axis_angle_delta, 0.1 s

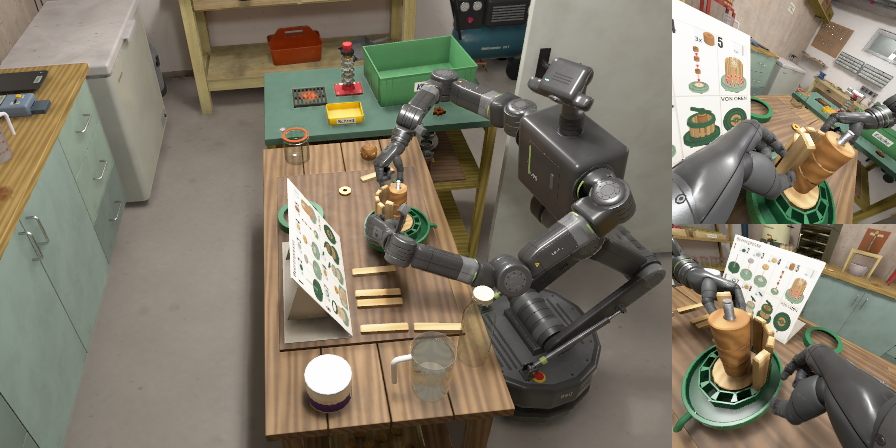R 486 -223 127, -2 42 -91, 100 6 1, 16, tips 15 25 125, 16 70 126, 6 43 74, -10 40 66, -21 39 60. L 562 -66 143, -62 -65 -43, -72 69 0, 9, tips 13 -30 124, 15 -64 125, 7 -44 65, -10 -42 58, -22 -41 53. Base. Camera 1087 1158 1286, -22 -72 -66, -95 32 -4

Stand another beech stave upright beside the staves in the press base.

right position: 0.0 0.0 0.0; gripper: 1.6; thumb: 0.0 0.0 0.0; index: 0.0 0.0 0.0; middle: 0.0 0.0 0.0; ring: 0.0 0.0 0.0; little: 0.0 -0.1 0.0
left position: 0.1 0.1 -0.5; gripper: 0.0; thumb: 0.2 -0.8 -0.2; index: 0.1 0.7 -0.2; middle: 0.0 0.0 0.0; ring: 0.0 0.0 0.0; little: 0.0 0.0 0.0
base: 0.0 0.0 0.0
